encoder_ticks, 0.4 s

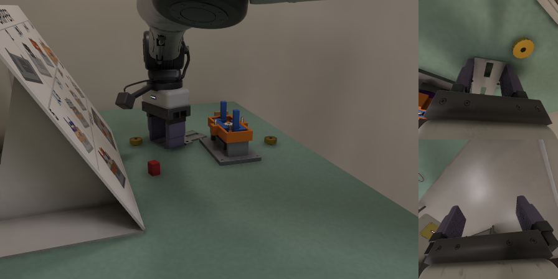R joints 111 11 -87 93 -66 88 22, 446 68 321, -4 14 -99, 88 -46 -10, 94. L joints 90 54 -113 66 -80 69 122, 586 500 14, -1 0 -100, 93 37 -1, 49. Torso joints 256. Base. Camera -124 658 264, 89 -31 -33, -33 -94 1
3315,2170,1054,3105,1301,3046,2297,94,3071,2667,758,2802,1136,2833,3432,49,256,0,0,2048

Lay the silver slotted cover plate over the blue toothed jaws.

3315,2170,1054,3105,1301,3046,2297,94,3139,2694,769,2862,1124,2899,3466,40,256,0,0,2048
